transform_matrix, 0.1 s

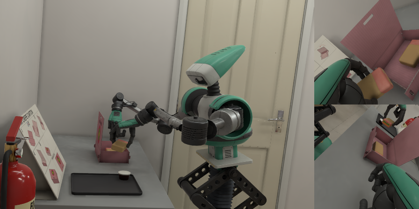R 467 -388 63, 0 -5 -100, 14 99 -5, 27, tips 16 17 106, 16 76 108, 6 43 75, -10 40 66, -22 39 60. L 500 24 113, 18 -6 -98, -91 38 -18, 52, tips 15 -13 124, 23 -80 126, 6 -80 126, -10 -41 57, -22 -41 52. Base. Camera 742 1667 498, -23 -97 -11, -97 22 10
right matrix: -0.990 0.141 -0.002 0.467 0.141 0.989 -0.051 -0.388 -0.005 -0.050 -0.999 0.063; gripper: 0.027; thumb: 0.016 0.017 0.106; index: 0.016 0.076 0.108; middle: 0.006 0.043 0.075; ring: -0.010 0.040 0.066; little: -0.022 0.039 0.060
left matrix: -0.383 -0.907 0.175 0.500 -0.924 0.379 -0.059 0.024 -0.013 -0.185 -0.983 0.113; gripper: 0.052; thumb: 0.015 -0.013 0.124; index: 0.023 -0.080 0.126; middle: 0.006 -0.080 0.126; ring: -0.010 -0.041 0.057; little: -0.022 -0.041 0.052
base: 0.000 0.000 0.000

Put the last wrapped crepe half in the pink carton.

right matrix: -0.990 0.141 -0.002 0.467 0.141 0.989 -0.049 -0.388 -0.005 -0.049 -0.999 0.062; thumb: 0.016 0.017 0.107; little: -0.021 0.039 0.060
left matrix: -0.217 -0.958 0.186 0.498 -0.976 0.214 -0.038 -0.031 -0.004 -0.190 -0.982 0.114; gripper: 0.038; thumb: 0.016 -0.020 0.124; index: 0.023 -0.077 0.125; middle: 0.006 -0.076 0.125; ring: -0.010 -0.041 0.058; little: -0.021 -0.041 0.053
